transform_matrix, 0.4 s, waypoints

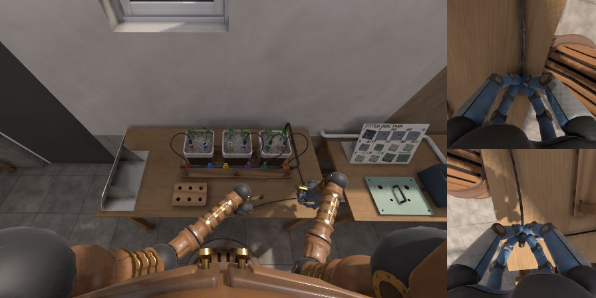R 430 -441 80, 3 19 -98, 61 -78 -14, 16, tips 0 -10 179, 14 4 179, 1 26 178, -22 -2 176. L 397 -101 17, 1 -6 -100, -56 -83 4, 6, tips 0 11 177, 13 -2 178, 3 -14 175, -13 4 175. Base. Head 0 57. Camera 105 -3 1116, 54 0 -84, 0 -100 0
right matrix: 0.793 0.609 0.029 0.430 0.593 -0.781 0.195 -0.441 0.141 -0.137 -0.980 0.080; gripper: 0.016; thumb: 0.000 -0.010 0.179; index: 0.014 0.004 0.179; middle: 0.001 0.026 0.178; ring: -0.022 -0.002 0.176
left matrix: 0.827 -0.562 0.014 0.397 -0.561 -0.826 -0.059 -0.101 0.045 0.040 -0.998 0.017; gripper: 0.006; thumb: 0.000 0.011 0.177; index: 0.013 -0.002 0.178; middle: 0.003 -0.014 0.175; ring: -0.013 0.004 0.175
base: 0.000 0.000 0.000
head: 0.000 0.999

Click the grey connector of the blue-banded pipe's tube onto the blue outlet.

right matrix: 0.826 0.545 0.145 0.448 0.487 -0.820 0.301 -0.374 0.283 -0.178 -0.942 0.121; gripper: 0.001; thumb: 0.000 -0.001 0.174; index: 0.000 0.000 0.171; middle: 0.000 0.015 0.173; ring: -0.015 0.001 0.173
left matrix: 0.854 -0.514 0.087 0.409 -0.494 -0.852 -0.174 -0.069 0.164 0.106 -0.981 0.062; gripper: 0.000; thumb: 0.000 -0.013 0.159; index: -0.024 0.000 0.149; middle: 0.000 0.017 0.152; ring: 0.017 0.000 0.152
